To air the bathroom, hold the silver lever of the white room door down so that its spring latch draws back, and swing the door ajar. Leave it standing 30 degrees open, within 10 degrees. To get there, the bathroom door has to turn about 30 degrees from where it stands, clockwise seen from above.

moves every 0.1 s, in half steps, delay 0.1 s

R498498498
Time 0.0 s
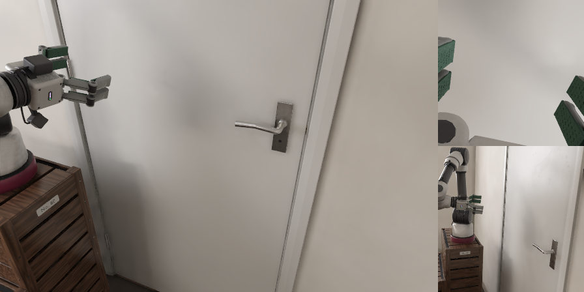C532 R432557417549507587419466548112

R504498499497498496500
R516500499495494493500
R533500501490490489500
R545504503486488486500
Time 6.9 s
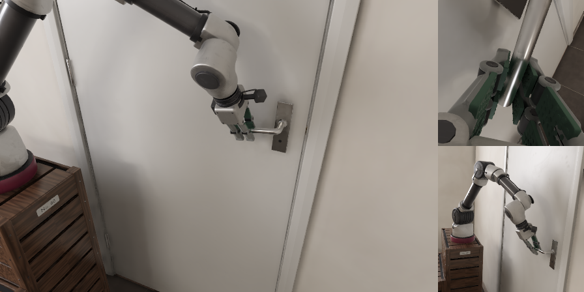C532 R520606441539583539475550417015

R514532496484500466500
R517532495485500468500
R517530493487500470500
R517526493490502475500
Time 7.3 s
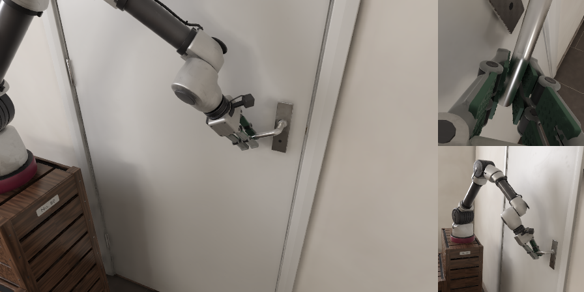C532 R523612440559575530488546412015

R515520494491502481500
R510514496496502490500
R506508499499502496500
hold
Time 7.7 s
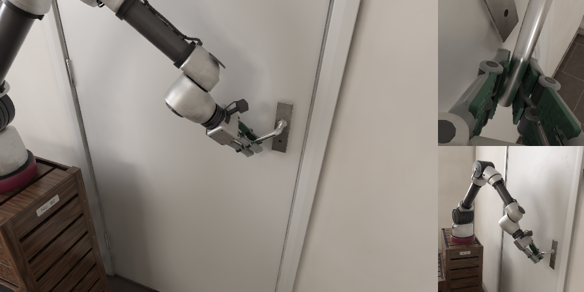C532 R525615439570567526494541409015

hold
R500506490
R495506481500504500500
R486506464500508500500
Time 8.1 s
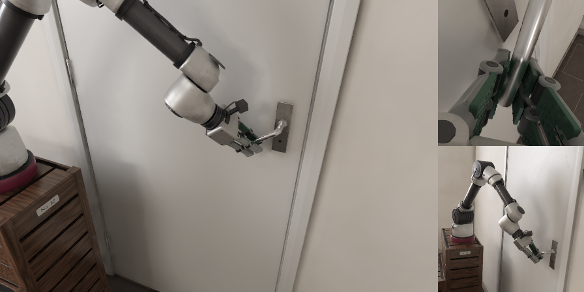C532 R525615439570567526494541409015

R476506453500510502500
R462498441506514511500
R449490435512516522500
R438482431517518530500
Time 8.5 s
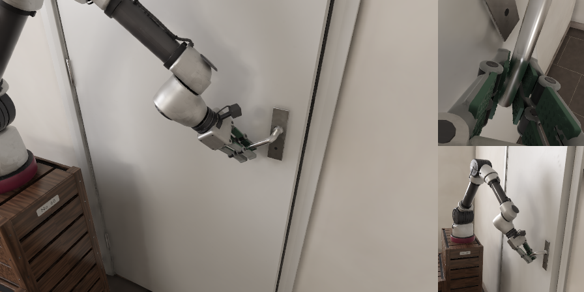C532 R519614429568570522485543411015

R432478430517518530500
R430476428519518529500
R430474430519518529500
R428472432519520529500
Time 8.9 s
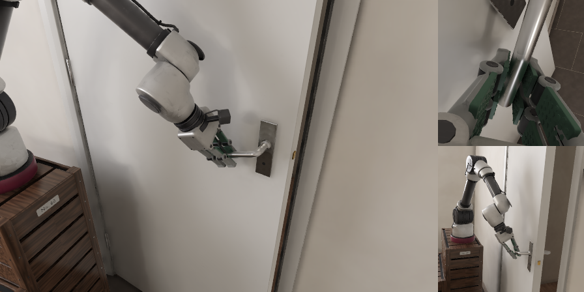C532 R505609415553581525465548420015

R429472434517520528500
R429476434514520524500
R429480434509518519500
R427486435504518515500
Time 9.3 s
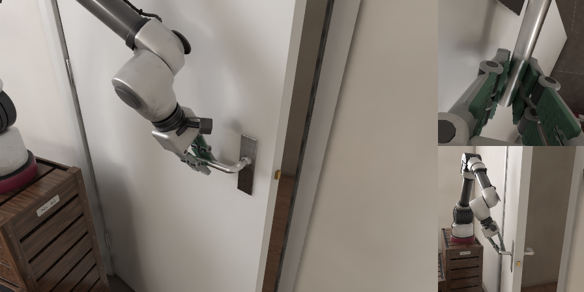C532 R491604402541587529446549432015

R427488437502518512500
R430492440500516510500
R433494448497514509500
R440494455497512509500
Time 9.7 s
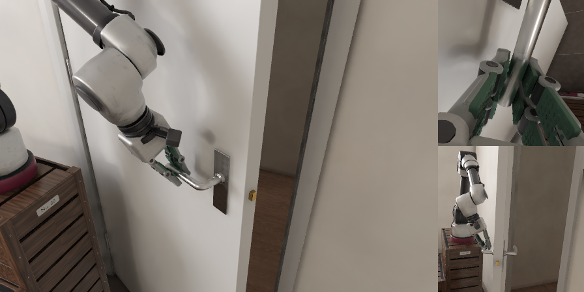C532 R477602390537589527433545441015

R447494462497510509500
R458494468497508509500
R466494475497506507500
R475494482499504504500
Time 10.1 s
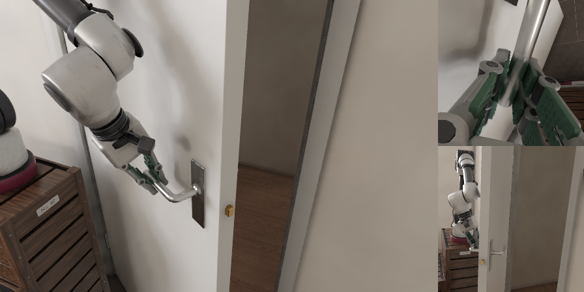C532 R467601383534591524426541447015

R482494487499502504500
hold
hold
hold
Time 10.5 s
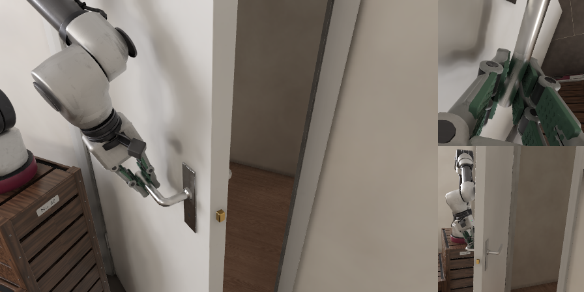C532 R464601381532592524424540449015

R497496496498498498537
R497492494
R495490495
R497488494
R495490497498498500500
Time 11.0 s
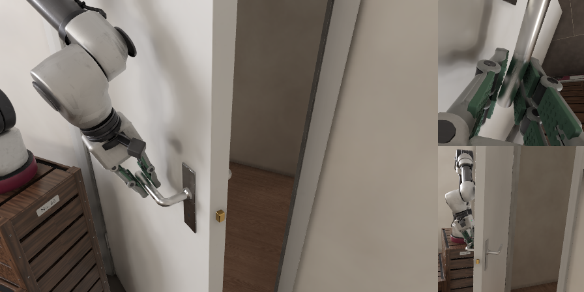C532 R464600381532592524424540449027

R495490497
R491482495
R487472492500500500504
R475450484
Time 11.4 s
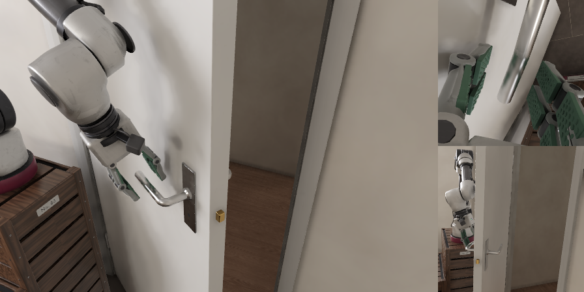C532 R463598380532592523424539448052

R466432475500500500540
R454418467500500500540
R447416462500500500540
R443424458500500500522
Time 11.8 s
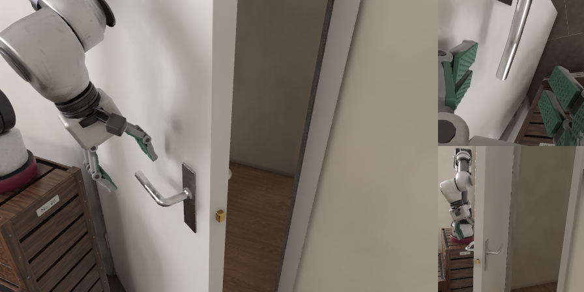C532 R457586376532592523424539448091

R445436458
R452454463
R461468470
R475482484
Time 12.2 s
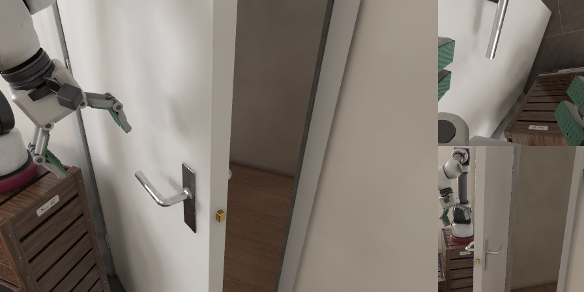C532 R447573368532592523425540448112

hold
hold
R498498498
hold
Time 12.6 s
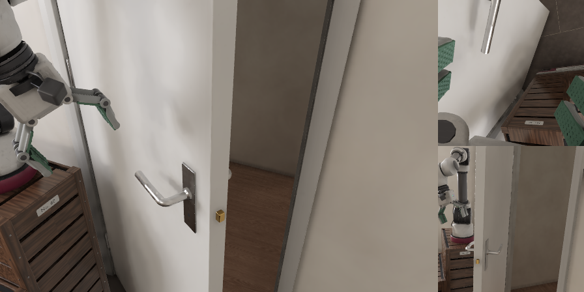C532 R444571366532592523425539447112

hold
hold
hold
hold
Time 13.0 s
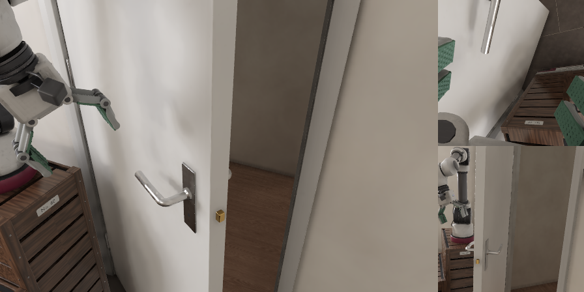C532 R444571366532592523425539447112

hold
hold
hold
hold
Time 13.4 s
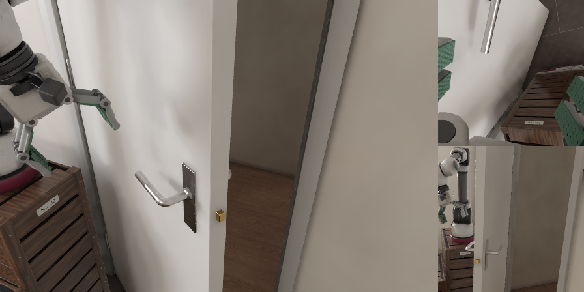C532 R444571366532592523424539447112

done
